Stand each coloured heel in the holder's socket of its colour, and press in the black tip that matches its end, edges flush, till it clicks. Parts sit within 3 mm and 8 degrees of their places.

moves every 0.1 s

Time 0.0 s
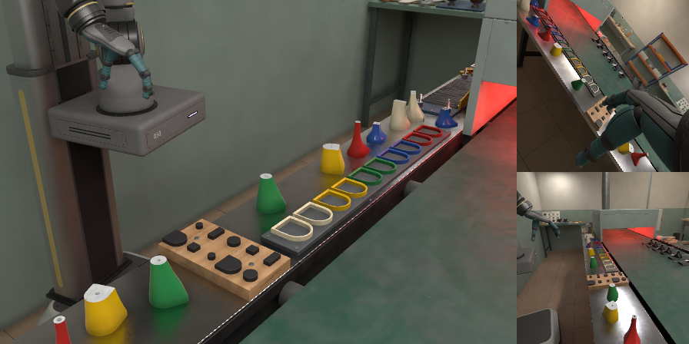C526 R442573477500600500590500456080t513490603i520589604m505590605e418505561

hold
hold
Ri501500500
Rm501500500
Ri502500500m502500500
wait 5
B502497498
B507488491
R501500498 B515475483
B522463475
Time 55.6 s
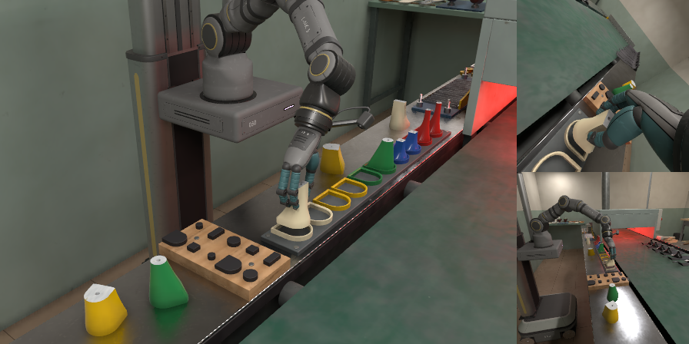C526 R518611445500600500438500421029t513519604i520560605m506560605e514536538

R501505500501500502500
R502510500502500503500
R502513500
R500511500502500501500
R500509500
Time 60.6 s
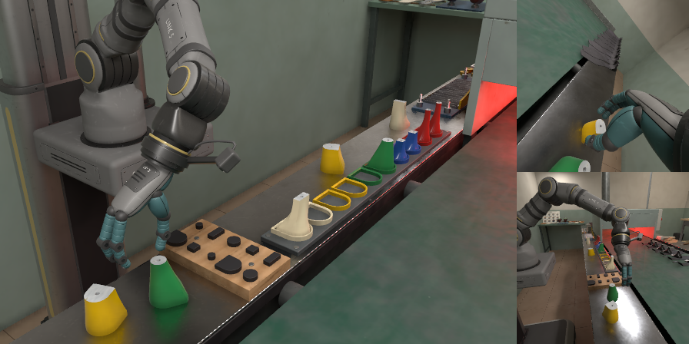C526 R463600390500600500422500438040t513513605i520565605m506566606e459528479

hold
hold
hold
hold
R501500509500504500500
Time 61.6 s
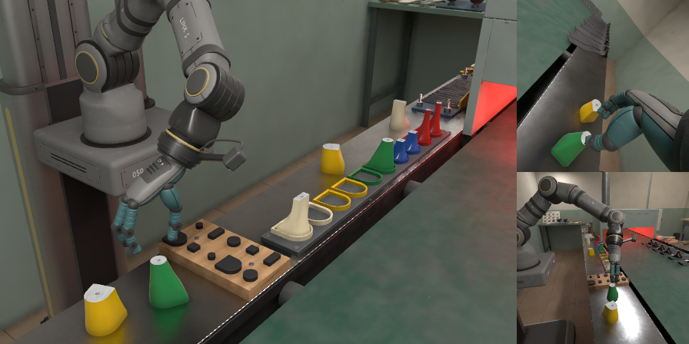C526 R465603401500600499412500452040t513513605i520565605m506566606e462526485

R501515509501506500500
hold
R500502501
hold
hold
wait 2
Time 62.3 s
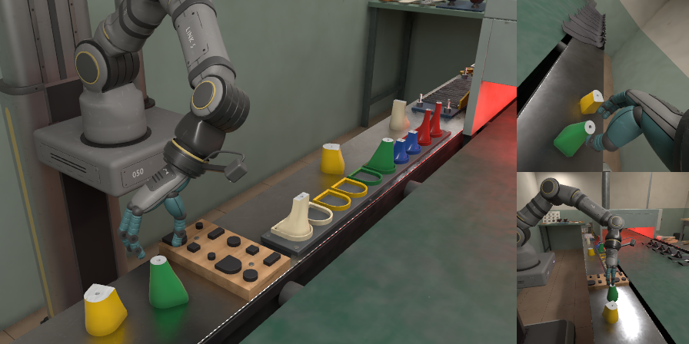C526 R465608404500600500409500458040t513513605i520565605m506566606e463527484

R500507499
R500514499
R500518499
R500517500t500503500i500497500m500497500
R500514500t500505500i500495500m500494500
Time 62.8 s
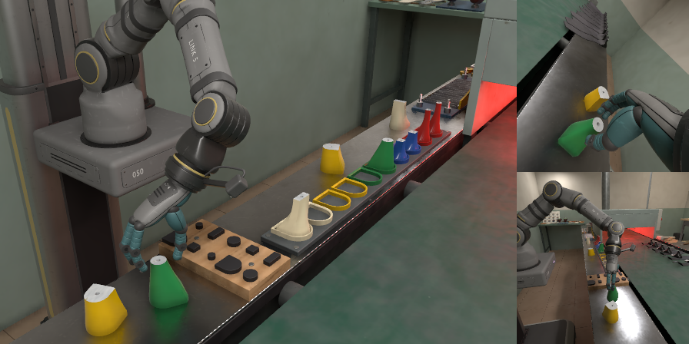C526 R465614404500600500409500458037t513514605i520564605m506564606e465530483

R500510500t500505500
Rt500505500i500495500m500494500
R500503500t500504500i500495500m500494500
Rt500504500i500495500m500494500
Rt500502500i500495500m500497500
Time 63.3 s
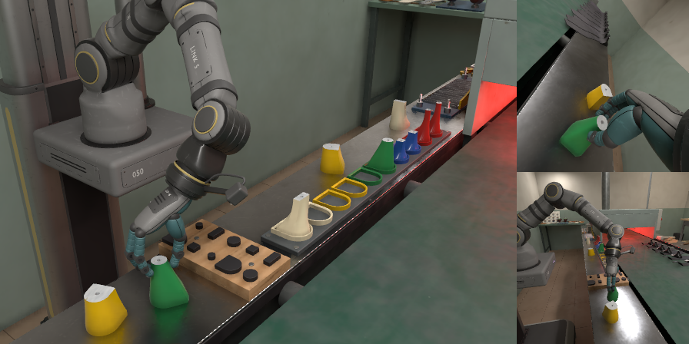C526 R465616404500600500409500458024t513519605i520556606m506556606e466531482

Rt500501500i500499500
Rt500507498i500498499m500496498
Rt501514496i499495498m499493497
R500498500t501518495i499493498m499491496
R501486501500497500500i499493498
R504472503500494500500
R513459512500488500500t501516496i499493498
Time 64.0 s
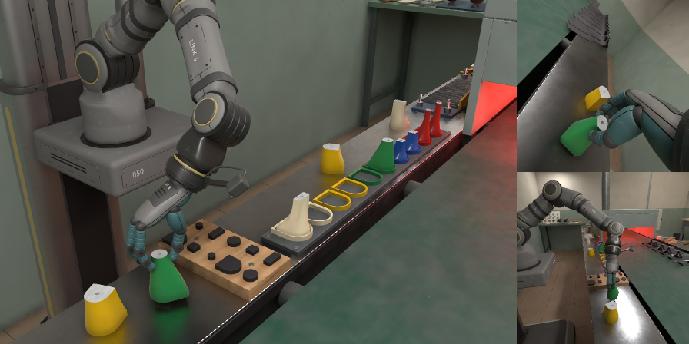C526 R466612405500600500410500455022t513521604i520556605m505556605e464528484

R525453523500481500500
R537456536500475500500
R546464544500471500500
R552474549500469500500
R555482552500468500500
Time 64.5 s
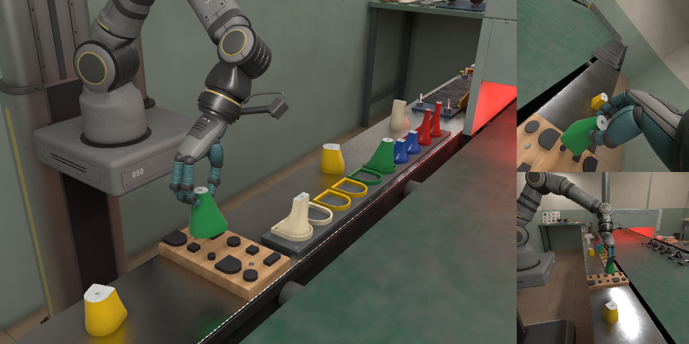C526 R482594420500600499433500425021t513521604i520556605m505556605e456515500

R556488553501468501500
R556491553501467500500
R556494553501467500500
R556496553500467500500
R556498553500467500500
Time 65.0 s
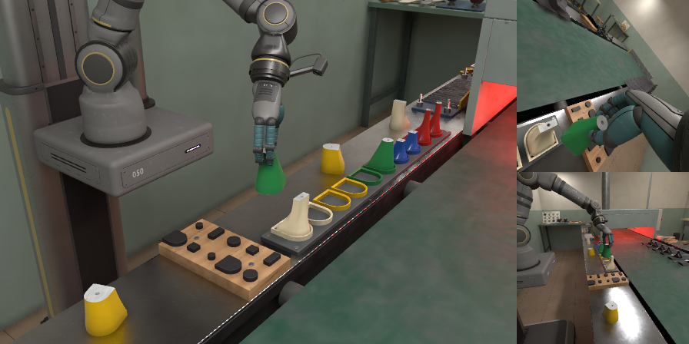C526 R508590445500600500479500402021t513521604i520556605m505556605e450510509

R556500554501467500500
R556502554501467500500
R557504553501467499500
R557506553501468499500
R556508552501468499500
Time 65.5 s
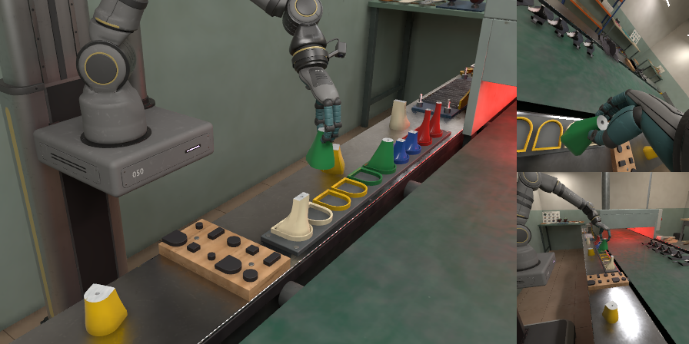C526 R533591470500600500531500405021t513521604i520556605m505556605e454512513

R555512552500468500500
R554517550500468500500
R548524545501470500500
R541529537501474499500
R527531525501481499500
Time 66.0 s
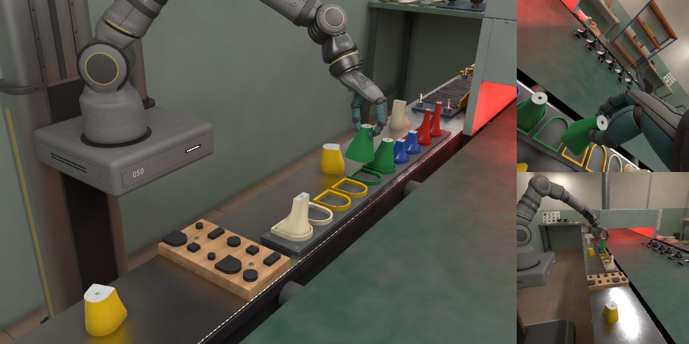C526 R556600492499600500571501430021t513521604i520556605m505556605e465519515

R516529514501487499500
R506520505
hold
hold
hold
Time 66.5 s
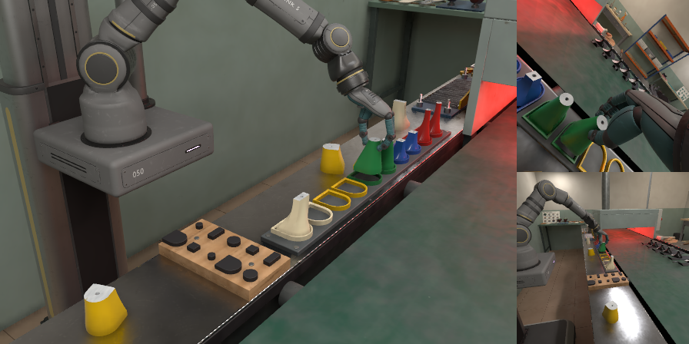C526 R560608497499600501579501438021t513521604i520556605m505556605e469523515

hold
hold
R499505498500498500500t500516495
R499510498500497501500
R499513498
R500511499
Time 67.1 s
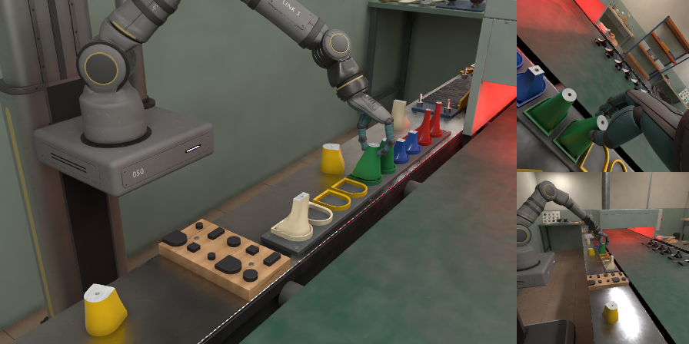C526 R560611496499600500580501440021t512521604i520556605m505556605e470524515

R500509499
R499507499
R499504499
hold
hold
Rt500508498i500496499m500496498
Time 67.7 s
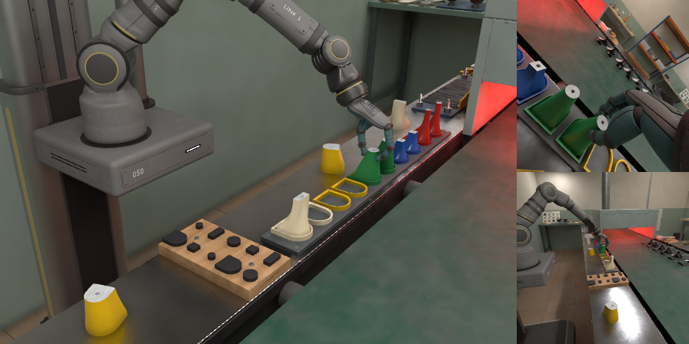C526 R560614496499600501580501440022t512521604i520556605m505556605e471525515

Rt500501500i500500501m500499500
Rt500499500i500501500m500501500
Rt500499500i500502500m500502500
Rt500498500i500502500m500502500
R500498499t500498500i500503500m500503500
R500488500t500494500i500506500m500506500
R499478501500501500500t500498500i500503500m500503500
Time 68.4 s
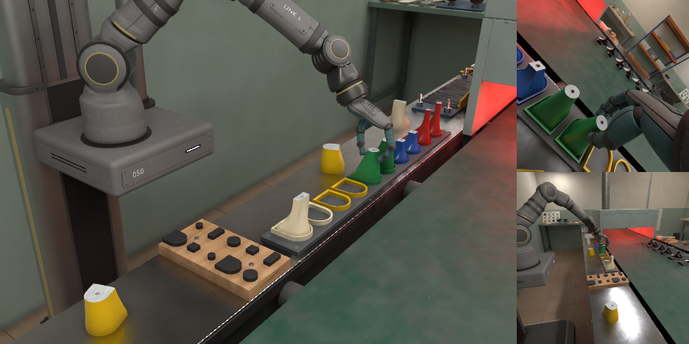C526 R560614496498600501580502440029t512518604i520559605m505559605e471524515

R494472505500511500500t500494500i500507500m500507500
R488474510500522500500t500494500i500507500m500508500
R483481517500530500500
R479489520499534500500
R478495522499536500500
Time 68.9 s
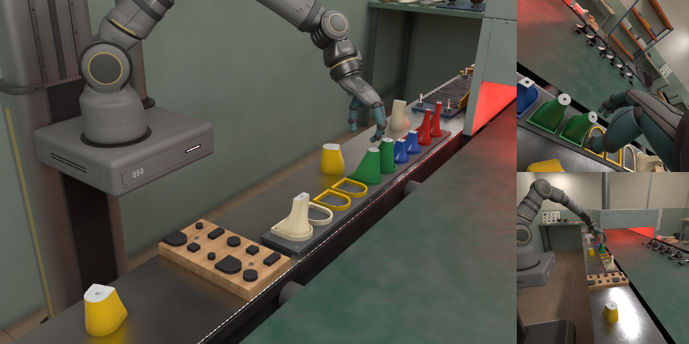C526 R554603502499600501557502418046t512510604i520569605m505570605e467521522

R477498522499537500500t501499500i500501500
R477502523499537500500
R477505522499536500500
R480511520499533500500
R483516516500530500500
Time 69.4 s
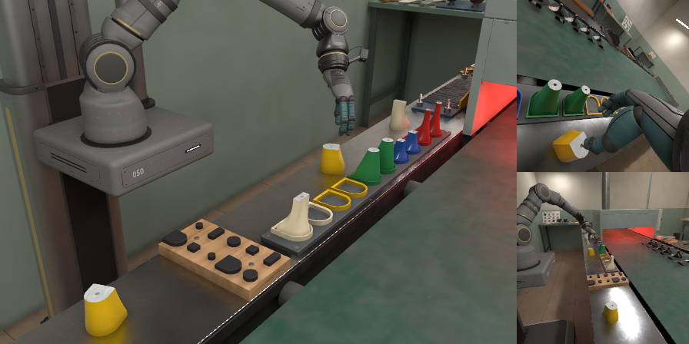C526 R544604512500600500504500400048t513509604i520569605m505570605e469525530

R488520511500524500500
R493519506500519500500
R497513502500511500500
hold
R499501499
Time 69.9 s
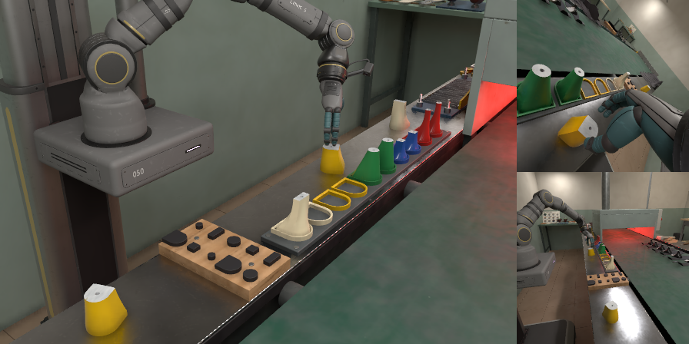C526 R541611515500600500477500403048t513509604i520569605m505570605e474531533

hold
hold
R500507499
R499514499501500500500
R499519499
R500517499t500503500i500497500m500497500
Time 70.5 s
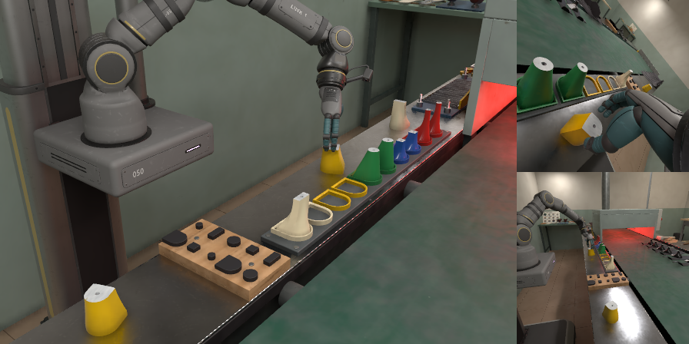C526 R541616515500600500478500403048t513509604i520569605m505570605e475533533

R500514499t500505500i500495500m500495500
R500509500t500505500i500495500m500495500
R500505500t500505500i500495500m500495500
R499503499t500504500i500495500m500495500
Rt500504500i500495500m500495500
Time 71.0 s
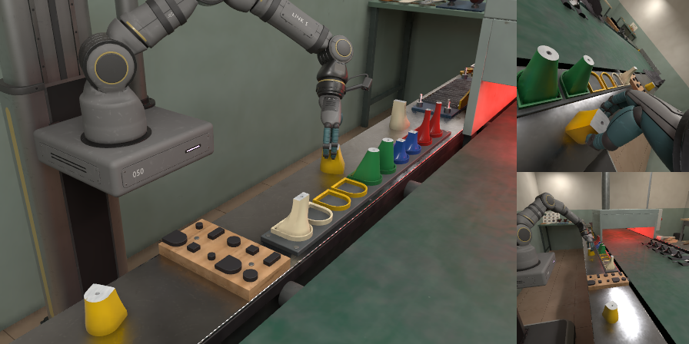C526 R541620515500600501477501403036t513515604i520563605m505564605e476535534

Rt500501500i500499500m500495500
Rt500499500m500495500
Rt500505499i500497499m500498499
Rt500511498i499494499m500497498
R500498500500499500500t500509499i500496500m500498499
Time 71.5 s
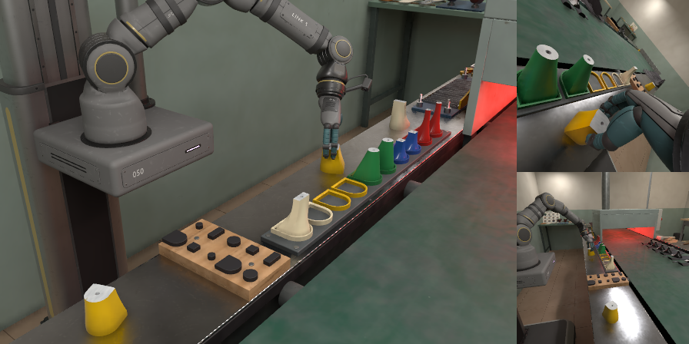C526 R541620515500600501478501403032t513515604i520561605m505560605e476535534

R500492499500495500500t500509499m500497499
R500485499500490500500t501509499i499495499m500496499
R500478497500482500500t501510498i499493498m500494498
R501474495500474500500e479472491
R501474492500467500500t501511498e475469487
